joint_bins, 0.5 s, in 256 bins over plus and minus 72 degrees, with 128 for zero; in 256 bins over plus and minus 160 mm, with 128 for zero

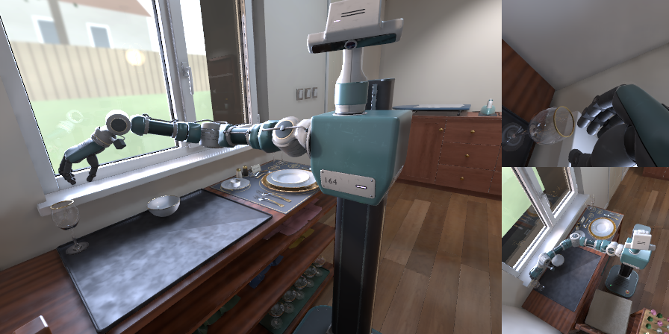R joints 37 86 -18 73 71 -57 -14, 510 -687 1010, 12 -37 -92, 98 -12 17, 27, tips 15 26 124, 21 68 125, 4 68 125, -13 68 121, -27 70 109. Torso joints 603. Base. Camera 669 211 1245, -70 -65 -31, -66 75 -7

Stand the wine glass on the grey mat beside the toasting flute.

134 122 131 125 140 118 107 74 128 128 128 128 128 128 128 128 128 128 128 128 128 128 128 128 128 128 128
